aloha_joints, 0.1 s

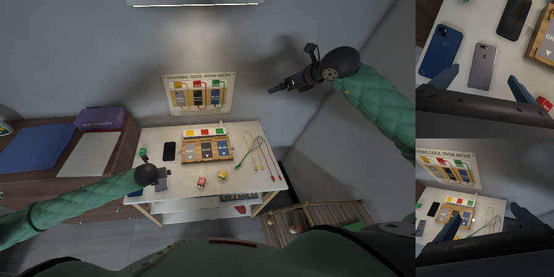R joints 22 65 -9 134 -120 77 22, 663 -375 1272, 68 20 -71, 37 -93 9, 110. L joints 25 54 -65 133 -162 85 80, 514 211 882, 42 7 -90, 16 -99 0, 110. Torso joints 856. Base. Head -6 50. Camera 136 -10 1611, 64 -7 -77, -10 -99 0
[0.430, 0.943, -1.139, 2.319, -2.824, 1.489, 1.402, 1.00, 0.393, 1.139, -0.162, 2.338, -2.103, 1.348, 0.392, 1.00, 0.856, 0.000, 0.000, 0.000, -0.105, 0.872]

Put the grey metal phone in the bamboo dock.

[0.429, 0.943, -1.140, 2.318, -2.825, 1.488, 1.402, 1.00, 0.301, 1.125, -0.178, 2.338, -2.157, 1.339, 0.415, 1.00, 0.857, 0.000, 0.000, 0.000, -0.105, 0.871]
